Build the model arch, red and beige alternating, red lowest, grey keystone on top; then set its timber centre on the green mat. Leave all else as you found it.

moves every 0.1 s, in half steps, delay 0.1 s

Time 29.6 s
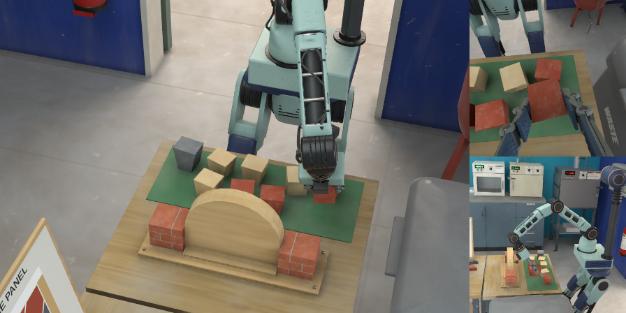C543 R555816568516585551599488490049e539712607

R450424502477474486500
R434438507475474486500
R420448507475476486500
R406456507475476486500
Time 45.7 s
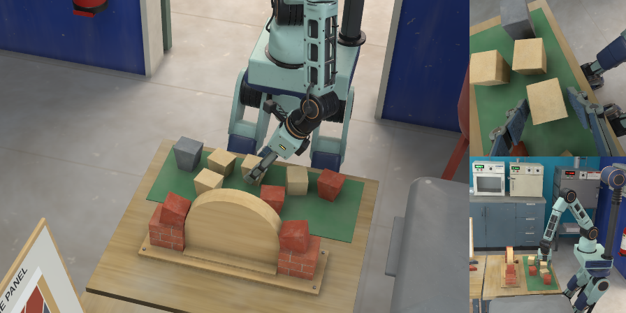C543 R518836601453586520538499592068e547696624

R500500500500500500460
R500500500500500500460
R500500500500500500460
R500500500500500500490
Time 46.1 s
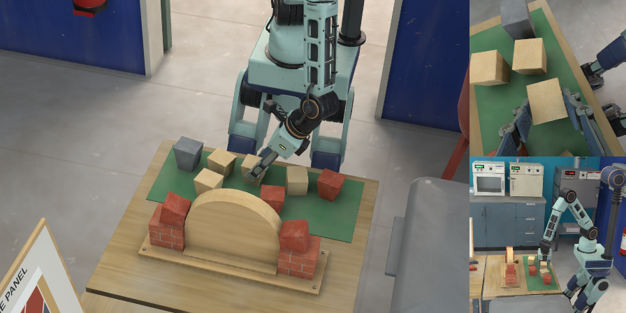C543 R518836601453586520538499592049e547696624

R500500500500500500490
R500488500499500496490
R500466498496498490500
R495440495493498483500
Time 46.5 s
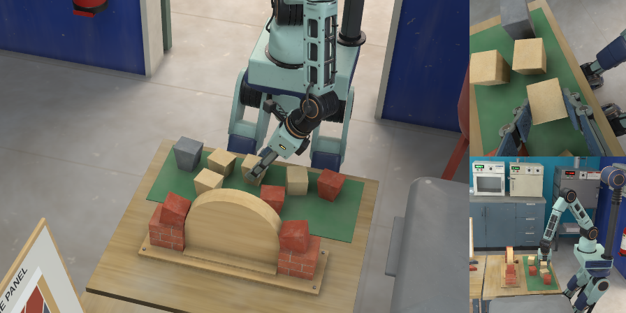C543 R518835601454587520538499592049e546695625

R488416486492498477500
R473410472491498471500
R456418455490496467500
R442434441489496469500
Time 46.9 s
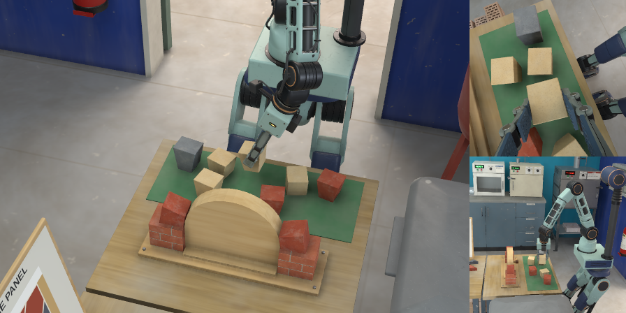C543 R516820598469594513536499593049e538685643

R432448430489498471500
R425456427489498471500
R423460426489496471500
R425462425489496473500
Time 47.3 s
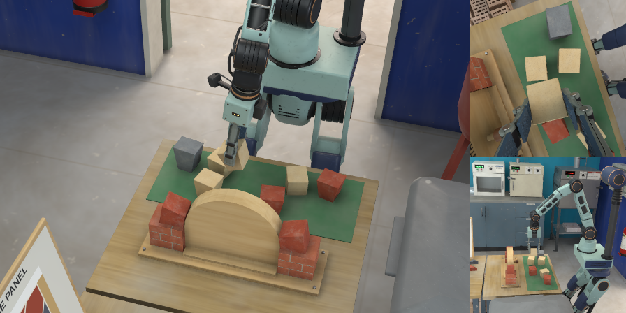C543 R502808584492600506534497594049e528684647

R427462425489496473500
R427462427489496473500
R425462427487496472500
R427464427487498472500
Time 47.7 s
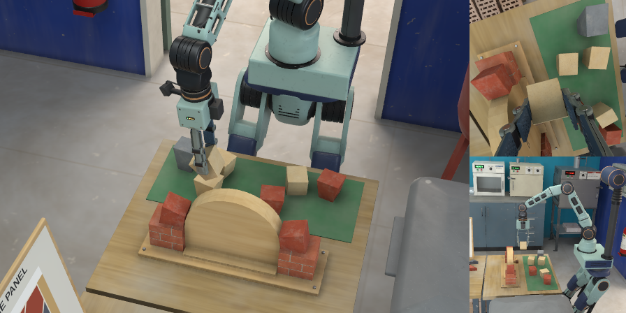C543 R486799568513599499530497595049e513692639

R431470428489498471500
R447486436489498471500
R467514449488498474500
R486532464488498476500
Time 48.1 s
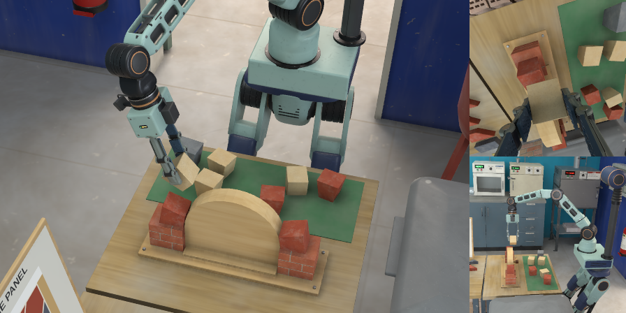C543 R472794553535593493528497596049e495708630

R503540479491498481500
R507532493496500488500
R506514497
hold
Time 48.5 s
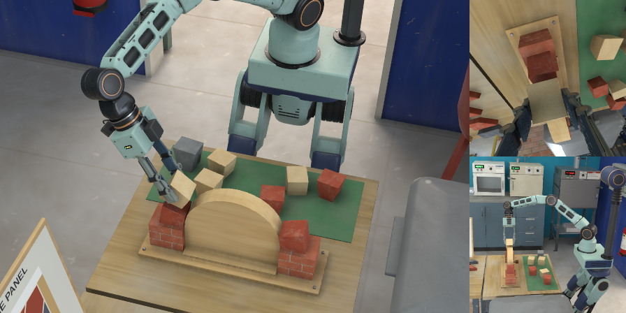C543 R471801548548587488526499597049e487720626

hold
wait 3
R500498502
hold
hold
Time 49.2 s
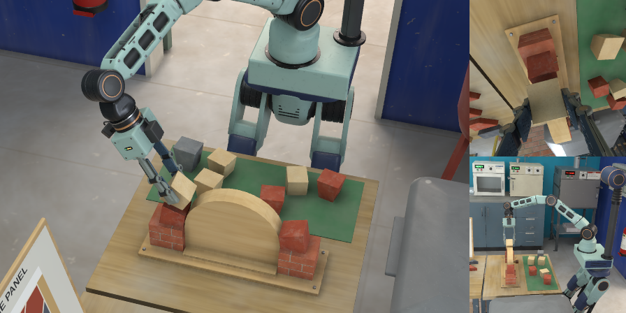C543 R471801548548587488526499596049e487720626

hold
R504512501
R506524501
R506524499498498498500
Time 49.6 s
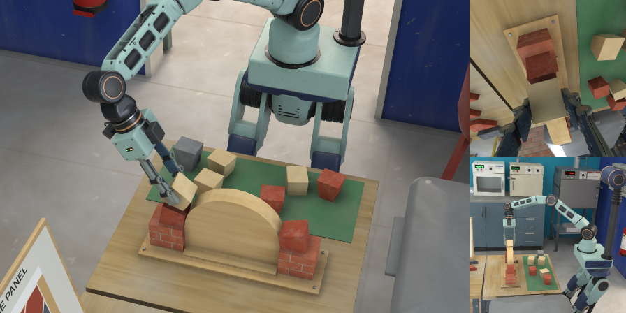C543 R472803548548587488526499596049e487720626

R504516499
hold
hold
R500498500
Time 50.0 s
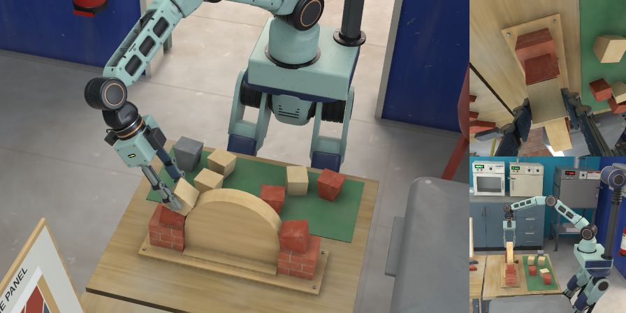C543 R473806548549586487526500597049e486721626

hold
R500500500500500500519
hold
hold
hold
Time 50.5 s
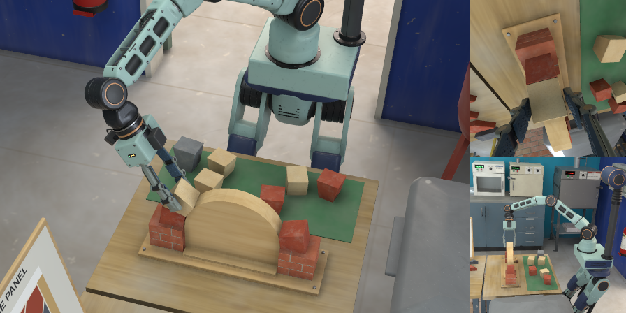C543 R473806548549586487526500597063e486721626

R498498502
R488480504
R477460508
R467438520502502500500
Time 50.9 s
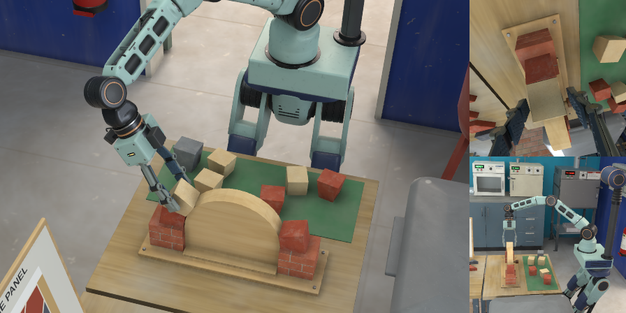C543 R472805548549586487526500597068e486721627

R467430532502504502500
R482448552503508504500
R502476573503512506500
R524508585503514506500
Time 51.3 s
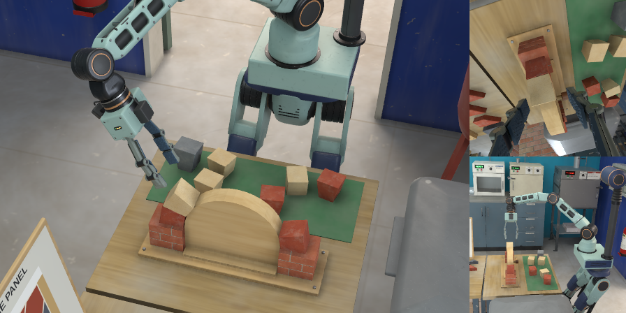C543 R466792555547587487529499596068e487714632

R539532589503514508500
R547546589503514508500
R547548589505514507500
R550548593505516507500
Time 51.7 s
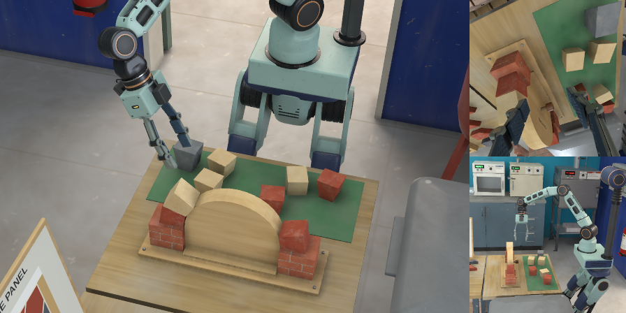C543 R473797574541590483539500592068e496697647

R549548589505516507500
R550550591505516507500
R549548587505514505500
R547548586505514505500
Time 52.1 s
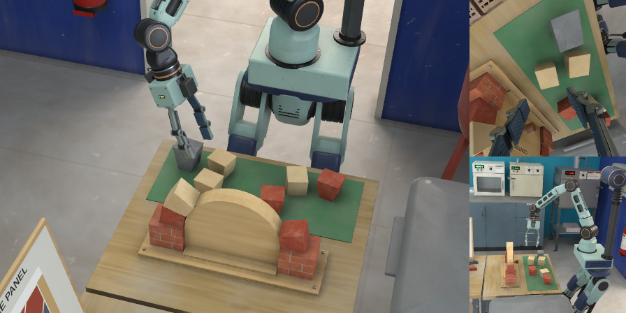C543 R484808593533592481551500586068e506688657

R543548574505512505500
R530546546505508505500
R516542522
R505524505
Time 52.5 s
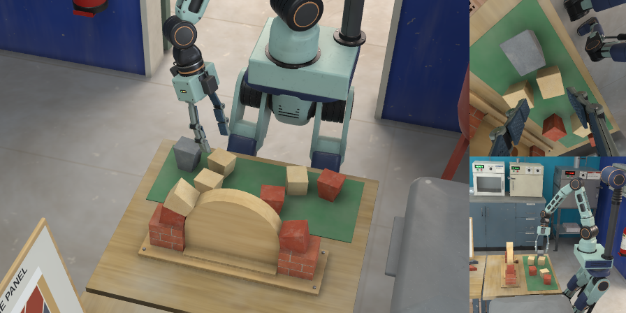C543 R492819608527594480558500581068e512684662

R502508502
hold
R500500500
hold
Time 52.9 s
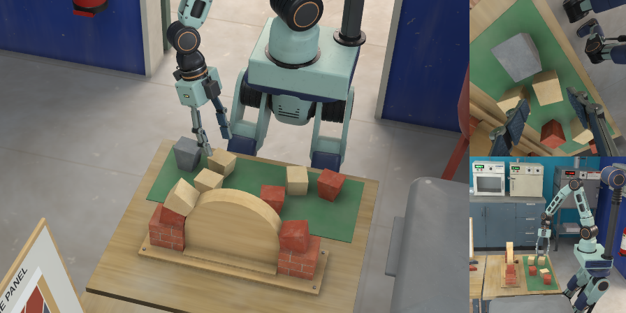C543 R493822609527594481558500581068e510685661

hold
R504520497500500500496
R508540497
R510552496500500498500
R512554496
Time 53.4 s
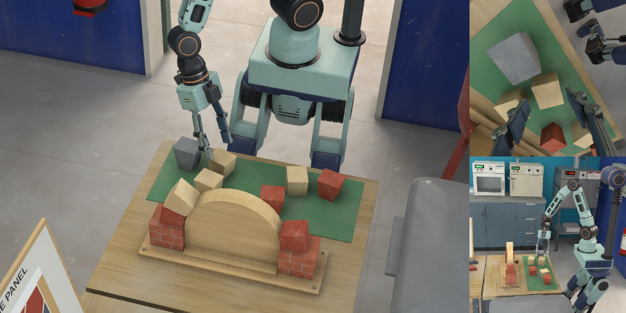C543 R494826608527594481558500581064e507687659

R510546496e468522477
R508534497e479516481
R504516499e490508491
hold
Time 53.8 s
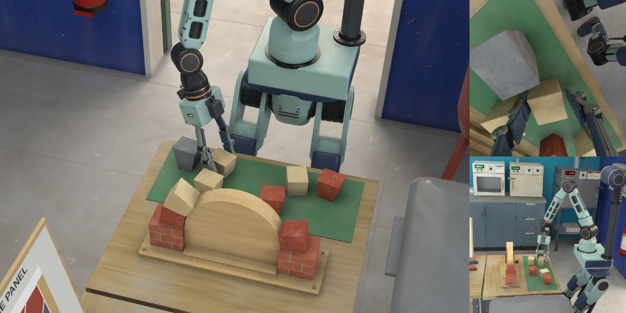C543 R496836608528594481558499581064e500692654

hold
hold
R498500500500502500460
R500500500500502500460
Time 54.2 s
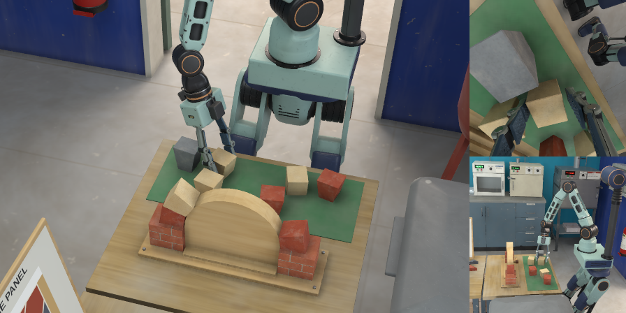C543 R496836608528594481558499581064e499692654

R500500500500500500460
R500500498500500500460
R500500500500500500490
R500500500500500500490
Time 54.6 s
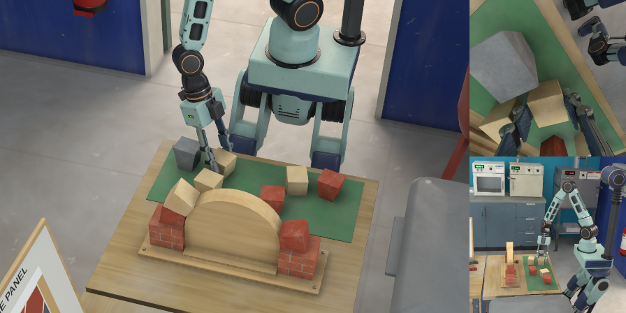C543 R496836608528594480559499581049e499692654

R500498500500500500490
R500480500
R502456498
R512434488503498506500
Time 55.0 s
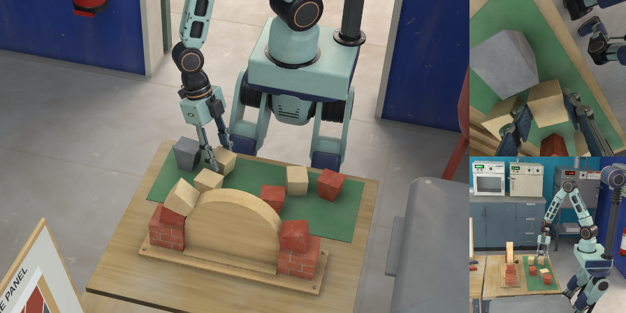C543 R496834608528594480559499581049e501691655

R522420474506496511500
R537422455509492517500
R547430442512490522500
R554440432512490526500
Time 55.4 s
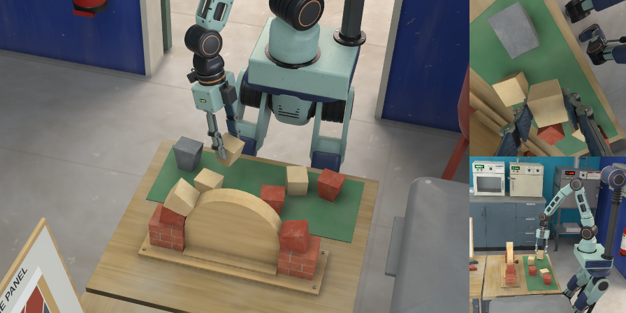C543 R502818601518597486555501583049e518683658

R555444430513490528500
R555448428512492526500
R552452424512492526500
R552458420512490526500
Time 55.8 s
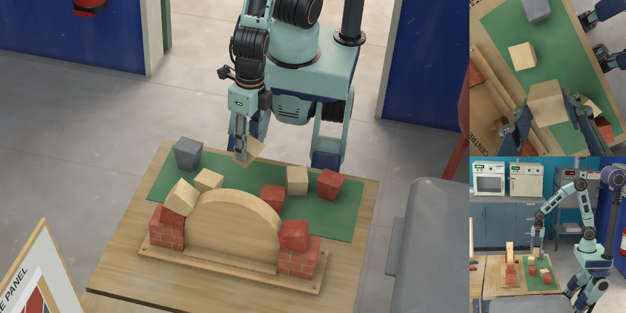C543 R513806586498600498549503587049e531681655

R551460418513490528500
R549462417513490528500
R547466415513490528500
R546472409513490528500
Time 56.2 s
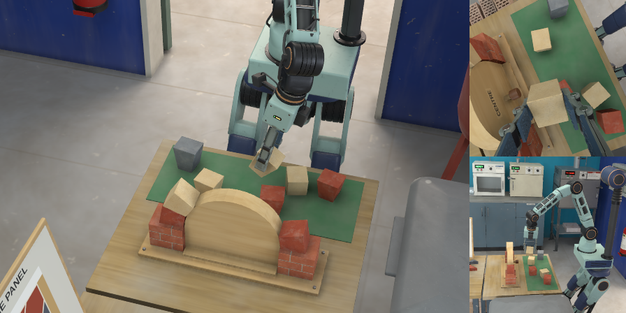C543 R524797568476597507541503591049e535685642

R546476409513490528500
R545478407513490528500
R540482408511490529500
R537490407511490529500
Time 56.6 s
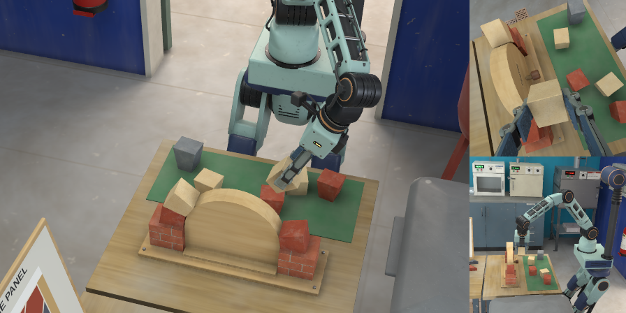C543 R533792548456588515534501594049e543698621

R532500412511490527500
R519522430510490521500
R502540453507492515500
R492544477502496510500
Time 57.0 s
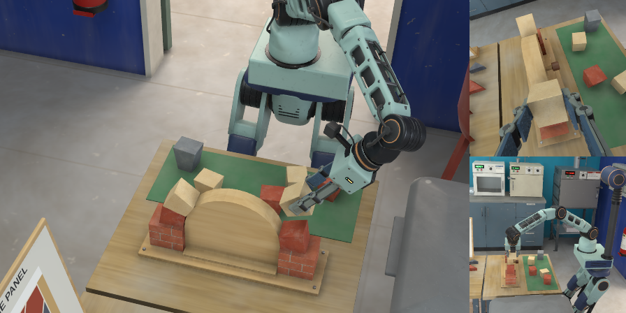C543 R539795531440578519528498596049e556721602

R488536492
R492520499
R496506501
hold
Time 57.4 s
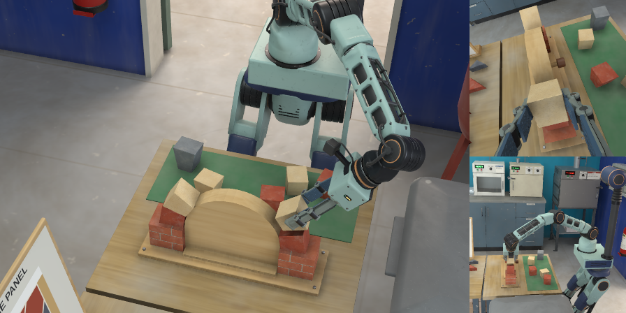C543 R537801530437576518527499596049e557727599

hold
R494512501
R488526504
R488526504502500498500
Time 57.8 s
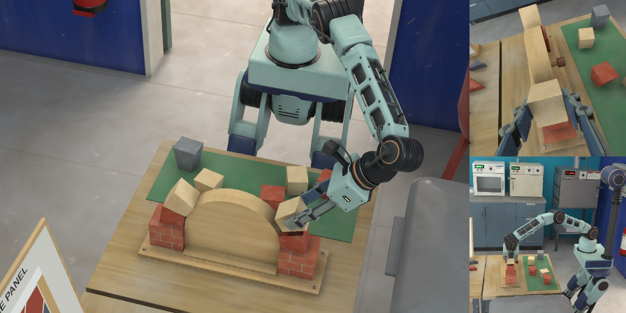C543 R537803530437576518527499596049e557727599

R494516503
R498506500
hold
hold
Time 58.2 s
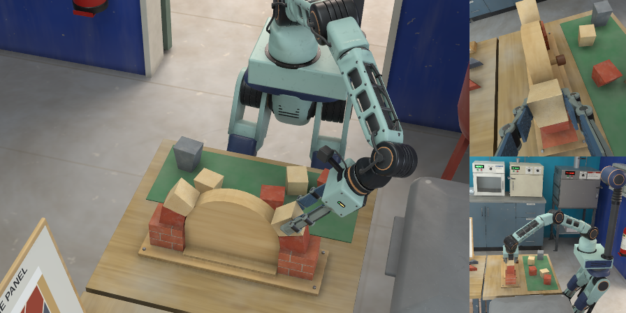C543 R535806530438576519527498596049e556728598

hold
R500500500498500500519
hold
hold
hold
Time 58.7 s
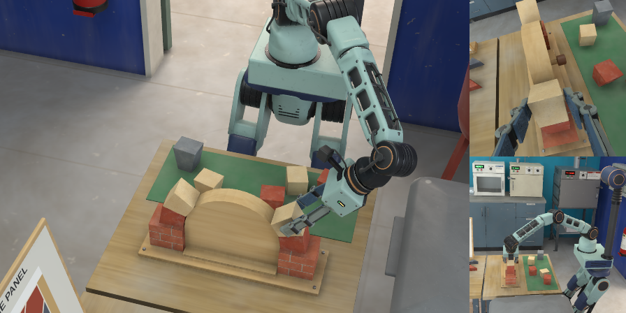C543 R535806530438577518527499596063e556727599

hold
hold
R506492499
R519476495
R536460496
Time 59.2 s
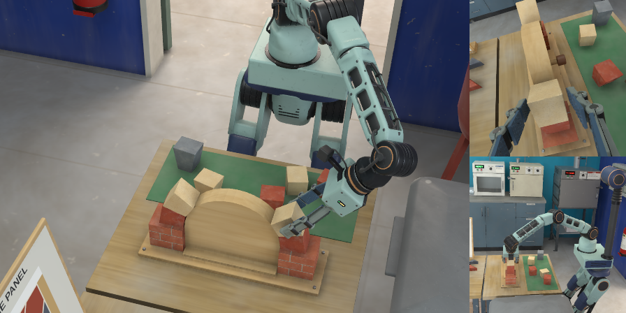C543 R536806530438576518527499596068e556727599

R549452502500500498500
R556460519499504494500
R554480546497506492500
R546506567496508488500
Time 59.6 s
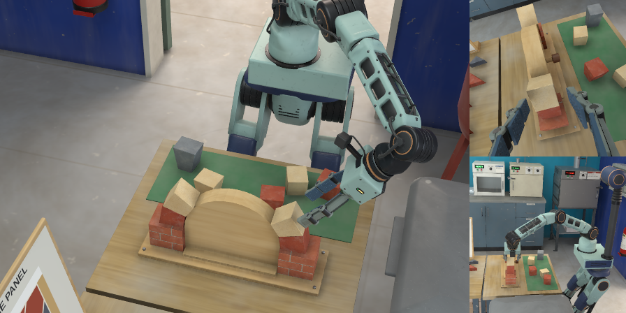C543 R546797531440578518528499596068e560726600

R540524585494510487500
R533536592493512485500
R534538594495512485500
R534538594495512483500
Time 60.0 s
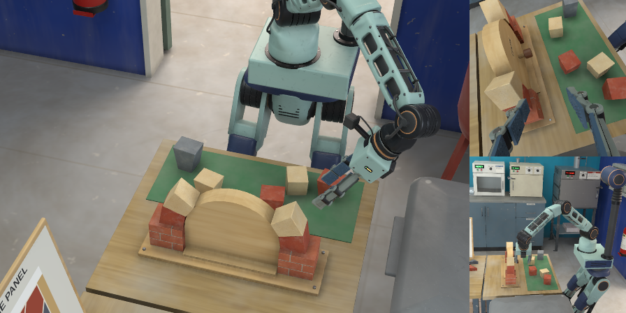C543 R554801548448584518534501594068e558710610

R531538590495510483500
R531538592495510485500
R533538592495512485500
R533540588495510485500
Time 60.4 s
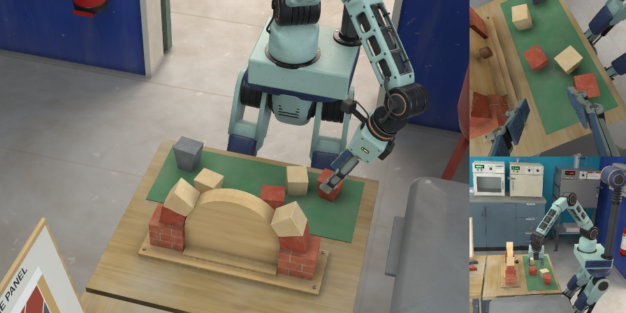C543 R561810568459590517541501591068e555699621

R527540579498510486500
R518540560498508490500
R508538533499504494500
R500528514
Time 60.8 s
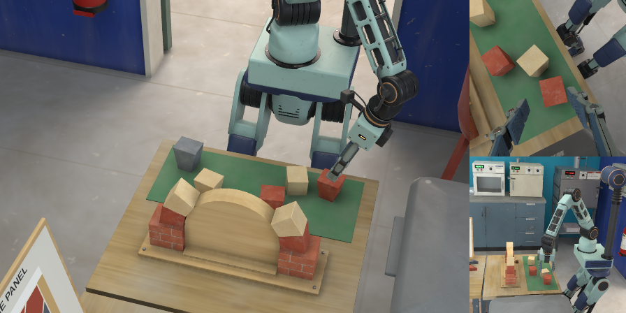C543 R567819585469594516547500588068e554693628

R499514504
hold
hold
hold
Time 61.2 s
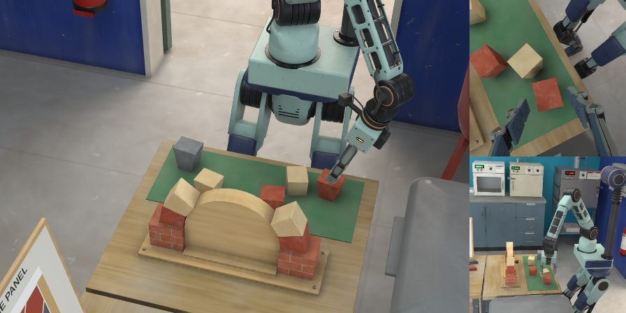C543 R567822587470594517548500588068e554694627

hold
R496518503
R492536503
R490550504
R490552504
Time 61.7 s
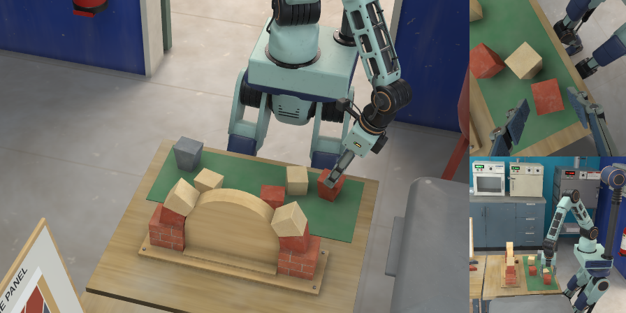C543 R566827587470594517548500588068e554696625

R490544504
R492530503
R496516503
hold
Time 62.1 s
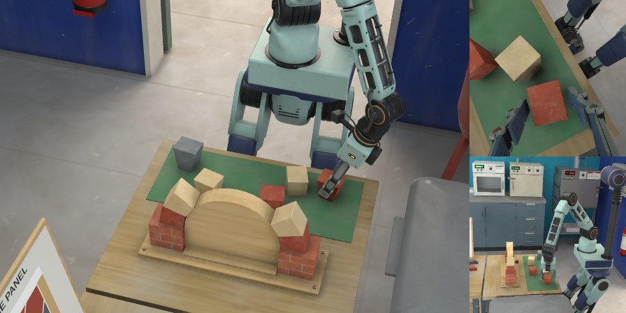C543 R564836588470594517548499588068e556700620

R500500500
hold
R500500500500502500460
R500500500500502500460
R500500500500500500460
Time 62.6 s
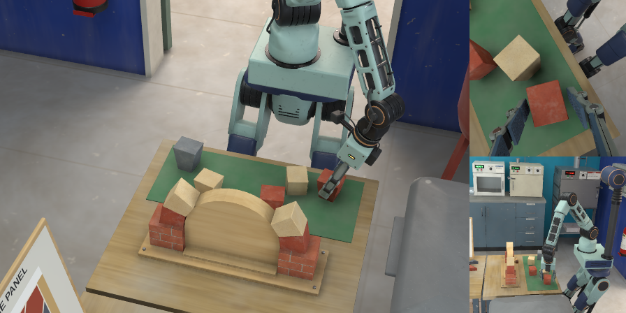C543 R564836588470594517548500588066e556700620

R500500500500500500460
R500500500500500500460
R500500500500500500490
R500496500500500500490
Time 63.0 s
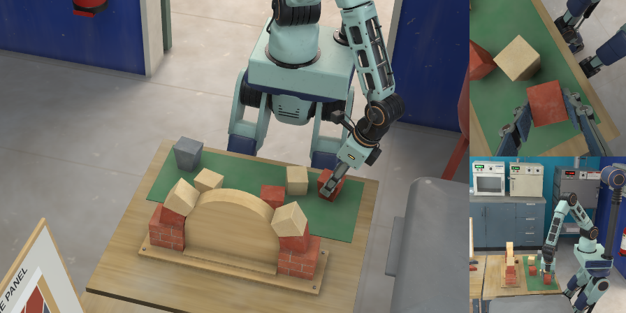C543 R564836588470594517548500588049e556700620

R500478500500500500490
R500456500
R500430500
R498410498
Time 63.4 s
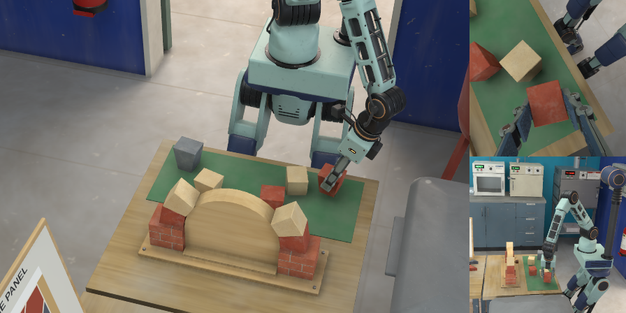C543 R564830588470594517548500588049e555697623

R487400492500498498500
R473400486499498496500
R458410479499498492500
R444418469496496488500
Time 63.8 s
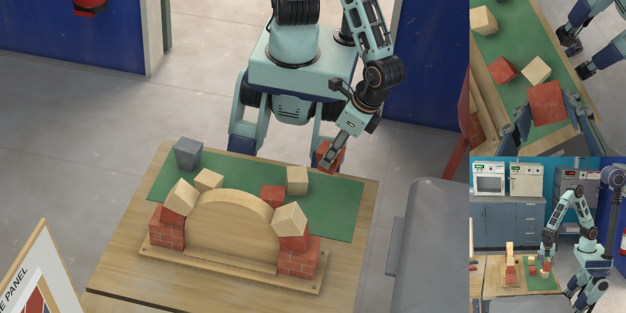C543 R560809586472595515547499588049e550689635

R429436463494494487500
R418450459493494485500
R414464456493494485500
R409470452493494483500
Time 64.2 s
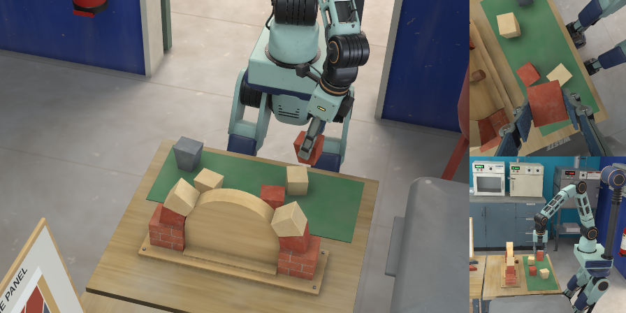C543 R545796578483598510543498590049e542684645

R407474453491494483500
R407476455491494483500
R407474455493494483500
R407474453493494483500
